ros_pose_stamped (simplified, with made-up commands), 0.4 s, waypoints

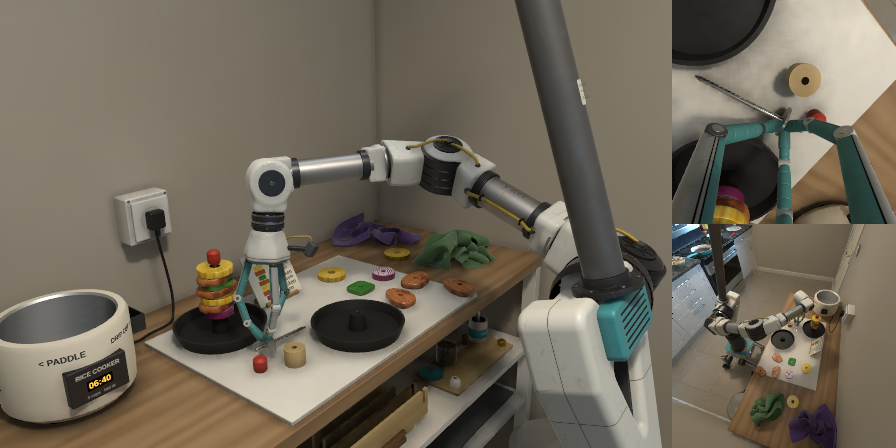R 648 95 873, -2 15 -99, -10 98 16, 0, tips 0 -8 199, 4 3 199, -4 3 199. Base. Camera -104 776 1411, 61 -73 -31, -77 -63 -4
pose: {position: {x: 0.6483, y: 0.0951, z: 0.8726}, orientation: {x: 0.049, y: -0.996, z: -0.078, w: 0.006}}
gripper: {position: 0.0000}
thumb: {thumb_x: 0.0000, thumb_y: -0.0082, thumb_z: 0.1990}
index: {index_x: 0.0042, index_y: 0.0030, index_z: 0.1988}
middle: {middle_x: -0.0044, middle_y: 0.0031, middle_z: 0.1989}
base: {forward: 0.0000, left: 0.0000, turn_left: 0.000}

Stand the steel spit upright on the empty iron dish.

pose: {position: {x: 0.6471, y: 0.0903, z: 0.9116}, orientation: {x: 0.184, y: -0.980, z: -0.076, w: -0.005}}
gripper: {position: 0.0042}
thumb: {thumb_x: 0.0000, thumb_y: 0.0031, thumb_z: 0.1952}
index: {index_x: -0.0099, index_y: -0.0052, index_z: 0.1923}
middle: {middle_x: 0.0098, middle_y: -0.0059, middle_z: 0.1924}
